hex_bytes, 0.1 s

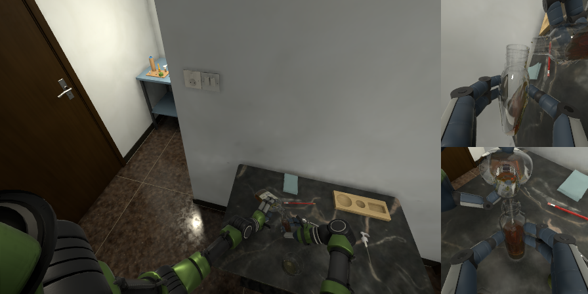R 304 887 350, -31 75 58, 86 -4 50, 30, tips 0 -24 144, 12 24 146, -12 23 146. L 245 848 433, 70 8 71, 17 95 -27, 36, tips 0 27 144, 12 -27 147, -12 -27 147. Base. Camera 982, 0 72 69, 100 0 0

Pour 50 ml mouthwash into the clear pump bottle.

800800800800800800DFE800800800800800800800800800800800800800800800D45800800800800800800800800800800800800
